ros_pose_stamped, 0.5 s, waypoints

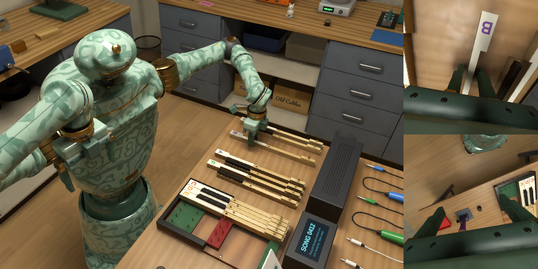R 345 -224 1106, 0 0 -100, 0 100 0, 110. L 425 389 821, 1 -1 -100, -18 98 -1, 28. Base. Camera 903 -477 1707, -49 57 -66, 77 64 -1
right_pose: {position: {x: 0.3452, y: -0.2245, z: 1.1056}, orientation: {x: 0.000, y: -1.000, z: 0.000, w: 0.001}}
right_gripper: {position: 0.1100}
left_pose: {position: {x: 0.4253, y: 0.3891, z: 0.8209}, orientation: {x: -0.088, y: 0.996, z: -0.004, w: 0.002}}
left_gripper: {position: 0.0283}
base: {forward: 0.0000, left: 0.0000, turn_left: 0.000}

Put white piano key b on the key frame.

right_pose: {position: {x: 0.3452, y: -0.2245, z: 1.1056}, orientation: {x: 0.000, y: -1.000, z: 0.000, w: 0.000}}
left_pose: {position: {x: 0.4251, y: 0.3892, z: 0.8410}, orientation: {x: -0.089, y: 0.996, z: -0.006, w: 0.005}}
left_gripper: {position: 0.0003}
